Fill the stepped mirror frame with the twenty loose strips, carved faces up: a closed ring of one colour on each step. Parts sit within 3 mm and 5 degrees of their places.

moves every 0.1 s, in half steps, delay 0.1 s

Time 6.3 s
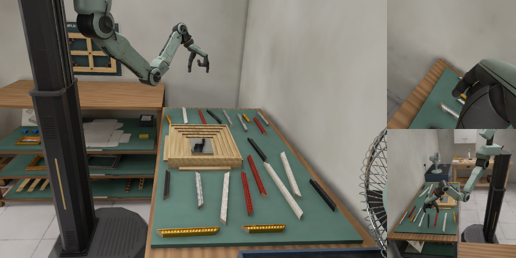C524 R515591671500600501600500509061t520501649i520610650m508553590r487548580e445586609

R610570438504498498500t499510500i499490500
R611568441t499510500i499490500
R612570439504500498500t500511500i500489500
R612570439505500496500t500510500i500489500
R611570441505500496500t500509500i500489500
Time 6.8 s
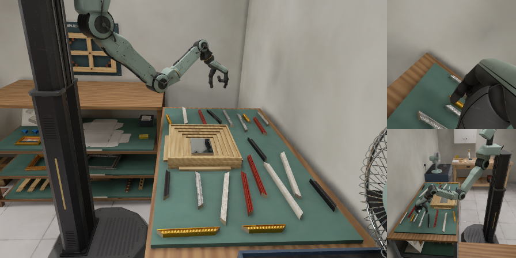C524 R545610654500600504600499510037t519517649i520594650m508553590r487548580e457591595

R612568442504500498500t500509500i500489500
R610566442504500498500t500510500i501489500
R600560446505500496500t500510500i500494500
R587554452505500496500t500508500i500494500
R575544461t501507498i501489498m500500499r500500498
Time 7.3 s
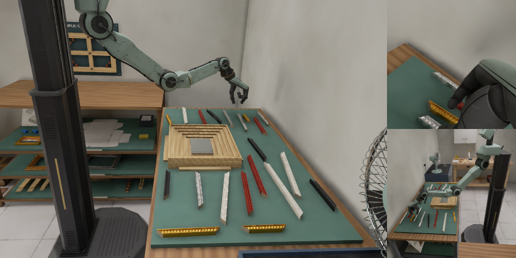C524 R574629639501600507599499510016t519531649i520580650m508552590r487548580e470586585

R560536471502500497500t501500500i500498500m500501500r500500499
R540522480502500497500t500499500i500499500m500500501
R518510490t500509498i501492498m500500498r500500499
Rt500501500i500501500m500499500r500500501
hold
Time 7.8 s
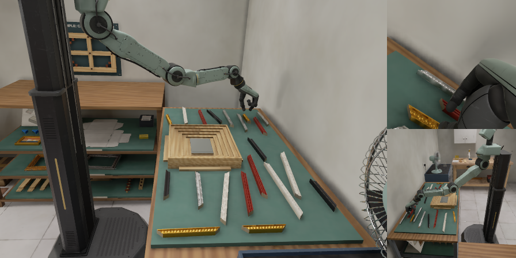C524 R586636633502600509599497510003t520539647i522570649m508552588r487548579e478578582

R501498503m500500501
hold
hold
R500514500
R499526502
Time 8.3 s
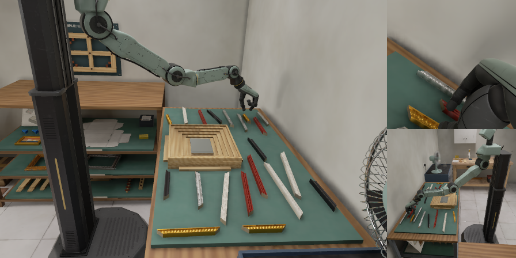C524 R586636633502600509599497510010t520535648i521576650m508552589r487548580e478578582

R499532502
R500534500
R500534500
R500530500
R500522500
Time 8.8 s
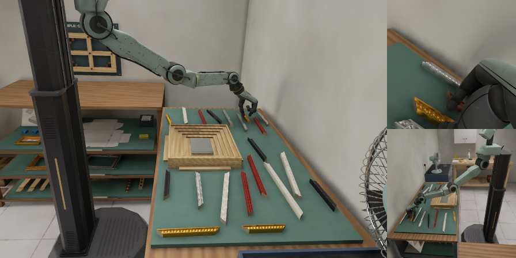C524 R586646633502600509599497510010t520535648i521576650m508552589r487548580e479575583

R500514500
R500506500
hold
R500500500
hold
Rt500501500i500499500
Rt500504500i500496500
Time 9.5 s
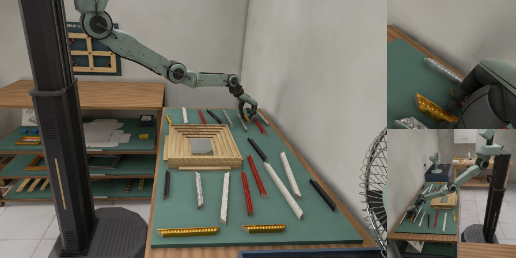C524 R586648633502600509599497510010t520535648i521576650m508552589r487548580e480575583

hold
Rt500504500i501496500
Rt500499500i500499500
Rt500505498i501494498m500500499r500500499
Rt501512497i502488496m500500496r500500496
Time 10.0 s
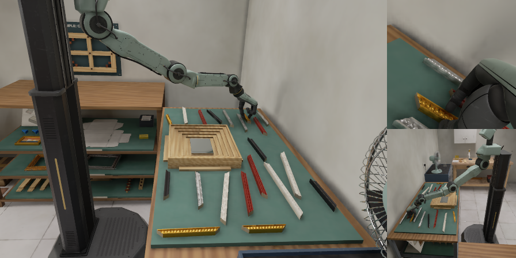C524 R586648633502600509599497510006t520538649i521573650m508552589r487548580e480575583

Rt502517495i503484494
Rm500500496r500500496
Rt502516495i502484495m500500496r500500497
Ri502485495m500500496r500500497
Rm500500496r500500497
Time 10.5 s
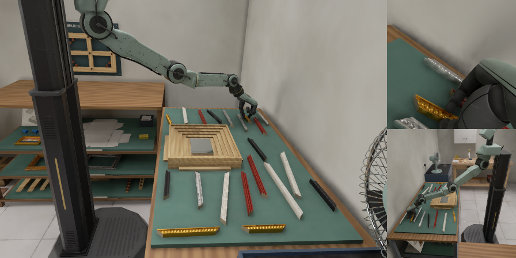C524 R586648633502600509599497510003t520540648i522571650m508553583r487548574e480575583

Rm500500496r500501497
hold
R500490500m500500497r500501497
R500478500m500501497r500501497
R498456499
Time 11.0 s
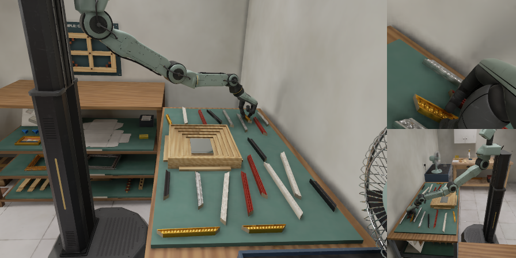C524 R586646633502600509599497510003t520540648i522571650m508553578r487550570e480575583

R497438493
R491434480500502500500m500500499r500502499
R480442467500506500500
R470462449502510501500
R461482432501512503500
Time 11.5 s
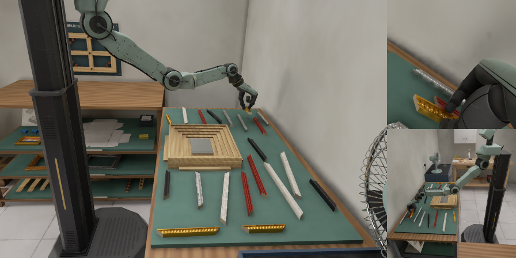C524 R583631628503600509600496507003t520540648i522571650m508554576r487552567e475583580

R453496418499516502500
R448498408499522502500
R443500398499524502500
R442500395499528502500
R441502397499530502500
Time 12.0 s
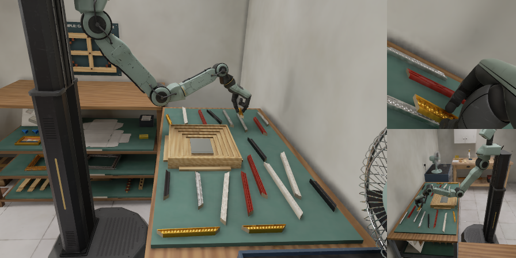C524 R569629604505599509599496489003t520540648i522571650m508554576r487552567e462600569

R441500397499532502500
R441500397498534503500
R442500395498536503500t503516495
R441500397499540502500
R441500397499542502500
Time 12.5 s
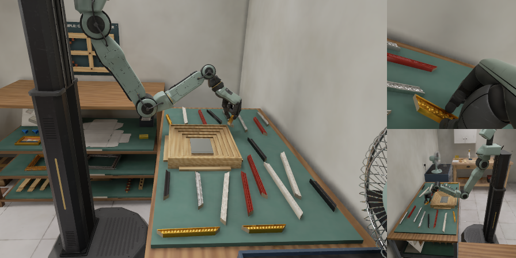C524 R553629576507599508591497458003t520540648i522571650m508554576r487552567e447611559

R441500397498544503500
R441500397498546503500
R441500397499548502500
R441500397499552502500
R441500397498554503500
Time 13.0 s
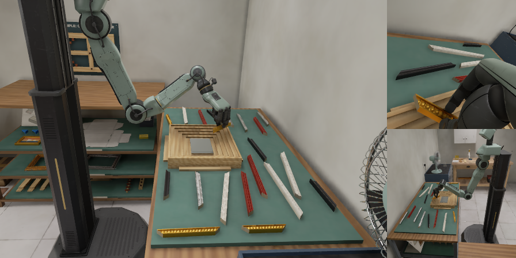C524 R535628545509599504561498421003t520540648i522571650m508554576r487552567e435617551

R441500397498556503500
R443502398499556502500
R443512400499558502500
R449524411498554503500
R461538432498542503500
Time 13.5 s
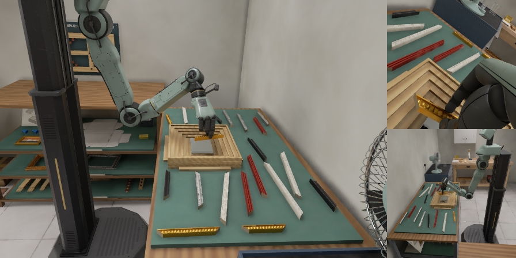C524 R521630520510600501518499402003t520540648i522571650m508554576r487552567e432618546

R477544456497528501500
R489532479497514501500
R495518492
hold
Rt504517495
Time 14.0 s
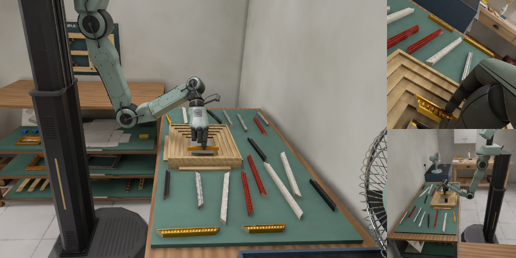C524 R516638512509600498501498400003t520540648i522571650m508554576r487552567e429619544

R502500501
hold
hold
R500508500491496499500
R501516503483492501500
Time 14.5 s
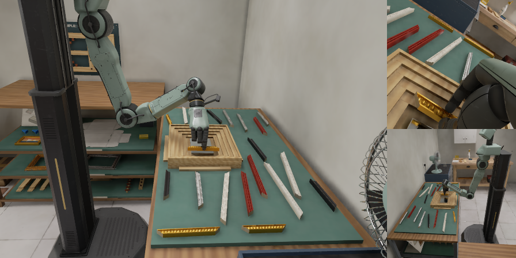C524 R516638512509600497501497400003t521540648i522571650m508554576r487552567e429619544

R501520503486492501500
R499518502491496499500
R499516502
R499512502
R499510502
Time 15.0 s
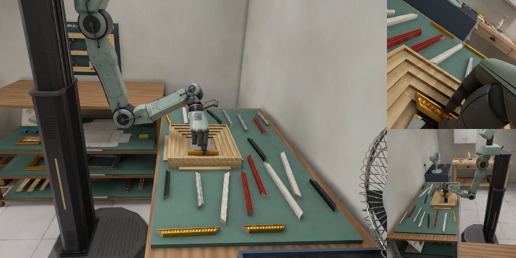C524 R516643512509599488505488401003t521540648i522571650m508554576r487552567e425620546

R501506503
R500502504
R500502504
R500502504504500500500
R501502503512500500500
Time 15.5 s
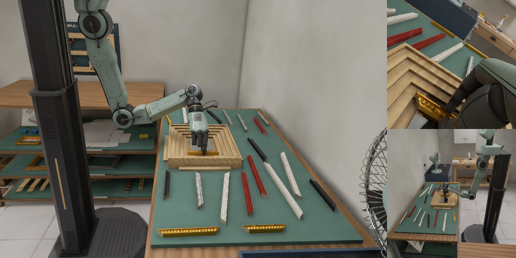C524 R516644513509599488505488401003t522540648i522571650m508554576r487552567e424620546

R503502499513500501500
R504500498511500502500
R501504498509500501500t499509497i502485495
R499504497
R497504498
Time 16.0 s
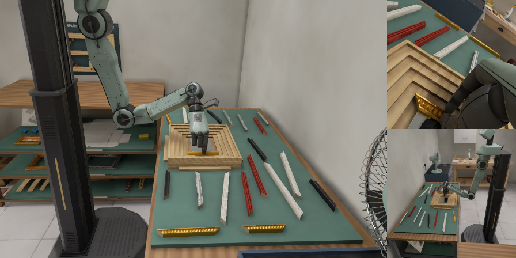C524 R516644513509600498505498400000t522547647i522569649m508554576r487552567e426620544

R496506500502500501500t499511496i502485495
R498506499
hold
R500506500
hold
hold
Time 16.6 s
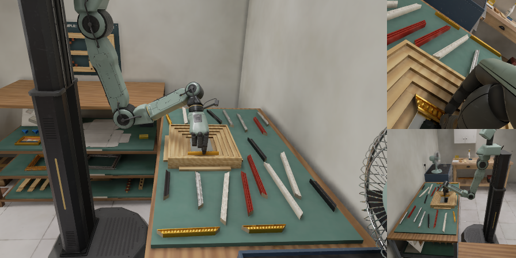C524 R517644513509600499505499400000t522546647i522568649m508554576r487552567e426620544

R500500500500500500500
hold
Rt500513496
hold
R500500500500500500500
R500500500
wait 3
Rt500506498i501493498
Rt500499500i500501500
hold
Rt500499500
Rt500499500i500501500
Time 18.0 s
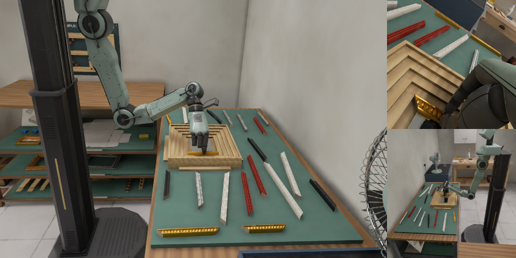C524 R516643513509600500505499400000t522546647i522569650m508554576r487552567e426620544

Rt500498500i500501500
Rt499493501i499506500m500500501r500499501
Rt498486501i498509500m500499506r500498506
Rt498485501i499508500m500499505r500497508
Rt498488501m500499509r500497508
Rt499497500m500500505r500499506
Rt500502500i500501500m500501505r500500504
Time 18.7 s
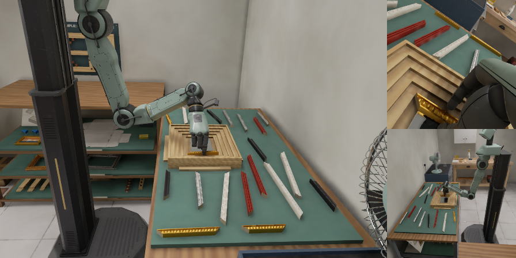C524 R516644513509600500505499400016t520530648i521579650m508552582r487549575e426620544

R500500500m500500503
R500500500499500502500m500500503
R500496500r500500501
R500490500m500500502
R500486500
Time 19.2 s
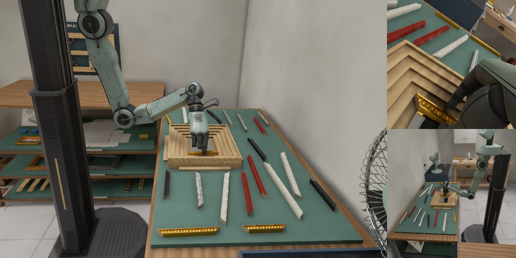C524 R516643513508600499505499400015t520532648i521580650m508552588r487549579e427620544

R500486500
R500492500
hold
hold
R507496504t500501500
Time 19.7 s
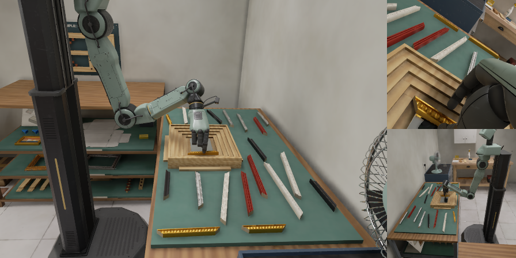C524 R516641513508600499505499400015t520532648i521580650m508552589r487549580e428619544

R514492508t500499500i500501500
R525490513t500504499i500496499m500500499r500500499
R532492517t499500500i499500500m499500500r500499500
R534494518t500503501i500497501r500499500
R535496516503500499500t500504500i500497500m500500499r500500499
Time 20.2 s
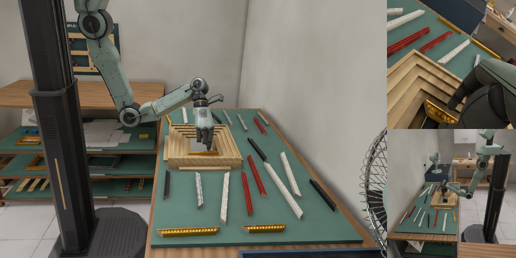C524 R522639516508600499505499400012t519534648i520579649m508552589r487548579e433618545

R527500514t500499500i500501500m500500501r500501500
R518502509t500501500i500498500
R509508505t500499500i500500501r500500501
R503514502i500499500
R500514500
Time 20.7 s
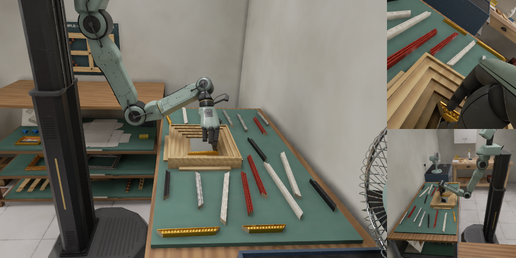C524 R528640519508600500505500400010t520535648i521577650m508552590r487549580e438616546

R498510499
R498506499
R497504501
R497504501
R496502500
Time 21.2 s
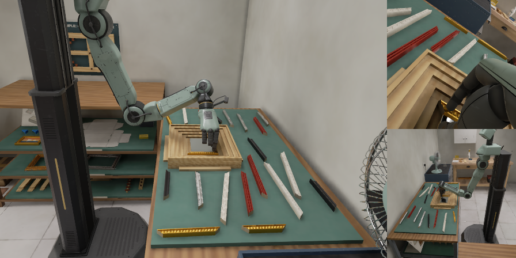C524 R527642519508600500505500400010t520535648i521576650m508552590r487548580e437617546

R496502500
R496502500
R497502501
R497502501
R497496501
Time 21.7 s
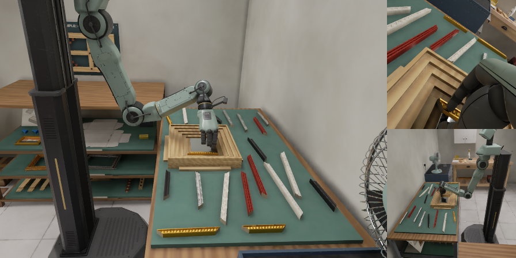C524 R526643519508600500505500400010t520535648i521576650m508552590r487548580e436617546

R500490500
R502480501
R500476500
R500484500
hold
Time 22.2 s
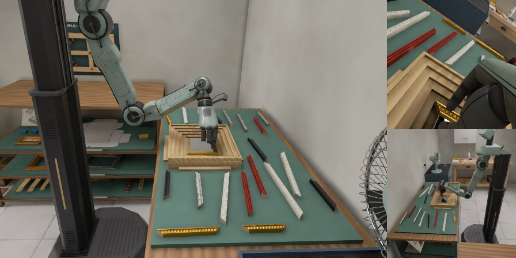C524 R526639519508600500505500400010t520535648i521576650m508552590r487548580e437617546

hold
hold
R502488492
R504476481499500497500
R511470455500500496500
R520470428501498494500
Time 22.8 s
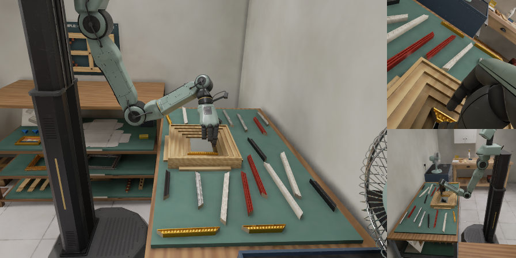C524 R527635516509600500505500400010t520535648i521576650m508552590r487548580e438616545

R526478406500498493500
R527492393499500490500
R528498391500500488500
R529498389500500488500
R529498389499500490500
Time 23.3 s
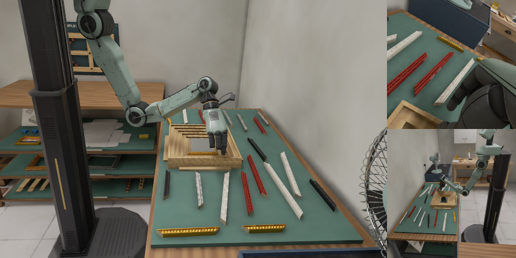C524 R535631489517598502506501400010t520535648i521576650m508552590r487548580e443614536

R529498389497498489500
R529498389498498487500
R529498389500500488500
R530498388500500488500
R530500388498500487500
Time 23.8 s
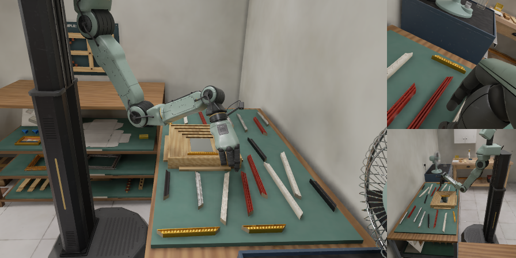C524 R544631458526596502507501400010t520535648i521576650m508552590r487548580e449608523

R529500389497500489500
R529498389497500489500
R529498389498500487500
R529498389500500488500
R528500395499500490500
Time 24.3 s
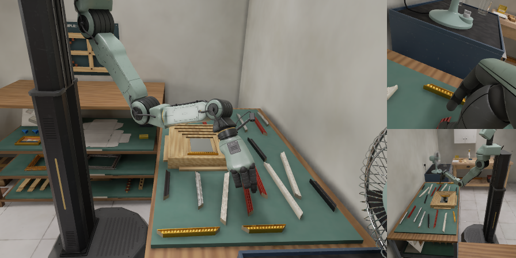C524 R552630427535593503508500400010t520535648i521576650m508552590r487548580e457598506

R527502404499500490500
R520514424499500490500
R514524445
R509528470
R506522490
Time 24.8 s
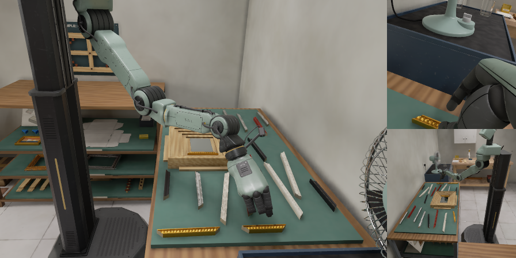C524 R558634405541591503509500400010t520535648i521576650m508552590r487548580e463583491

R502514501499500497500
R501504503
hold
hold
R502514501t500499500i500502500
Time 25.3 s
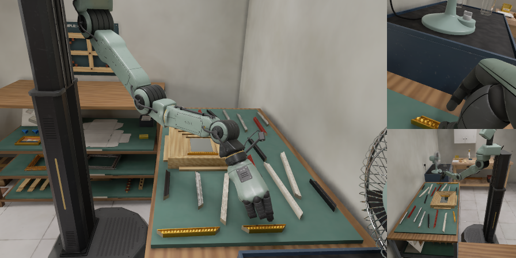C524 R559636405542590503509499400010t520535648i521576650m508552590r487548580e463581490

R503526499
R503532499
R501534498
R501536498
R501530498
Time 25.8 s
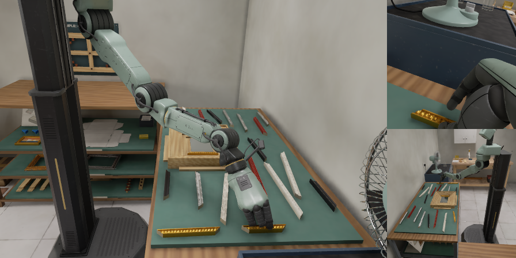C524 R559644405542591503509500400012t520534648i521578650m508552590r487548580e465579489

R500522500
R499516502
hold
R500500500
R500500500499500502500
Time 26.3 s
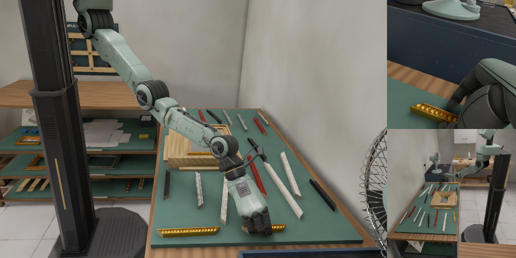C524 R559648404543590503509499400012t520534648i521578650m508552590r487548580e466577488

hold
hold
Rt500501500
Rt500504500i500496500
hold
Rt500504500
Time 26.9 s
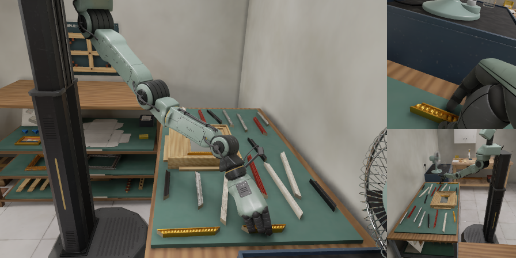C524 R559648404542591503509499400009t520536648i521576650m508552590r487548580e466576488

Rt500503500i500496500
Rt500503500i500496500
Rt500499500i499500500
Rt500506498i501495498m500500498r500500499
Rt501512496i502488496m500499496r500500496
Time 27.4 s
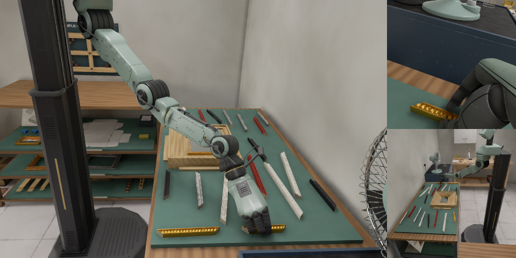C524 R559648404542591503509499400005t520538649i521574650m508552590r487548580e466576488

Rt502517495i503484495
Rm500500496r500500496
Rt502516495m500500496r500500497
Rm500500496r500500497
Ri502484494m500500496r500500497
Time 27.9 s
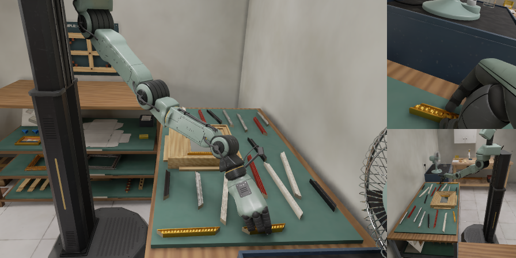C524 R559649404542591503509499400002t520541648i522572650m508552584r487548574e466576488

Rm500500496r500501497
R500498500
R500488500i502485495m500500496r500501497e499494502
R500474500e499478502
R500466500e500464500
